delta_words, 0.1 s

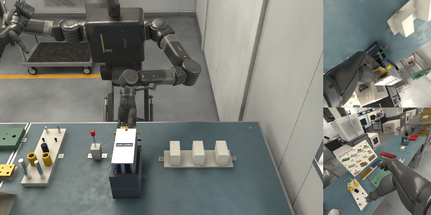R -628 624 1108, 37 62 -69, -89 2 -46, 96, tips 15 -12 123, 21 106 124, 4 106 125, -13 107 122, -28 104 102. L -129 805 841, -1 0 -100, 0 -100 0, 0, tips 16 -43 124, 22 -54 125, 5 -55 126, -13 -56 122, -27 -57 110. Base. Camera 966, 0 64 77, 100 1 0

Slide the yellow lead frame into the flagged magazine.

L near 2 tipaway 0 open 1t502485494i499510496m500503499r500500500l500500500 B500500500
